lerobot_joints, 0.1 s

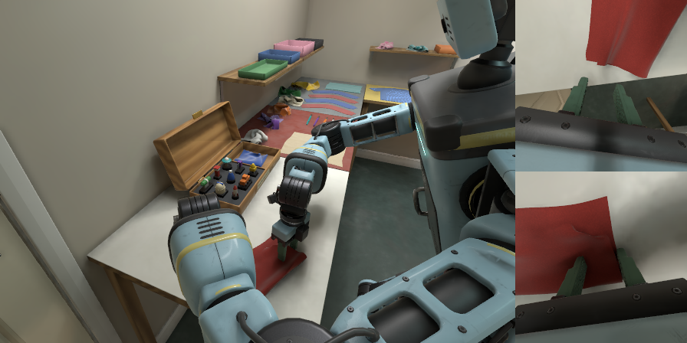R joints 89 0 -90 90 65 -89 110, 384 90 793, 0 2 -100, -34 -94 -1, 47. L joints 101 51 -88 97 80 -83 -65, 514 296 847, 0 1 -100, -93 36 0, 40. Torso joints 424. Base. Camera 295 573 1374, 31 -78 -55, -92 -38 3
{"right_j1.pos": 89.5, "right_j2.pos": -0.3, "right_j3.pos": -90.1, "right_j4.pos": 89.8, "right_j5.pos": 65.0, "right_j6.pos": -89.0, "right_j7.pos": 109.8, "right_grip.pos": 43, "left_j1.pos": 100.5, "left_j2.pos": 51.3, "left_j3.pos": -87.7, "left_j4.pos": 96.9, "left_j5.pos": 79.9, "left_j6.pos": -82.7, "left_j7.pos": -64.8, "left_grip.pos": 36, "t1.pos": 423.6, "forward.pos": 0.0, "left.pos": 0.0, "turn_left.pos": 0.0}

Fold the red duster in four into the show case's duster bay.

{"right_j1.pos": 89.2, "right_j2.pos": 0.2, "right_j3.pos": -90.4, "right_j4.pos": 90.3, "right_j5.pos": 64.3, "right_j6.pos": -88.3, "right_j7.pos": 109.8, "right_grip.pos": 34, "left_j1.pos": 100.6, "left_j2.pos": 51.3, "left_j3.pos": -87.6, "left_j4.pos": 96.9, "left_j5.pos": 79.9, "left_j6.pos": -82.8, "left_j7.pos": -64.9, "left_grip.pos": 36, "t1.pos": 423.2, "forward.pos": -0.1, "left.pos": -0.1, "turn_left.pos": 0.0}
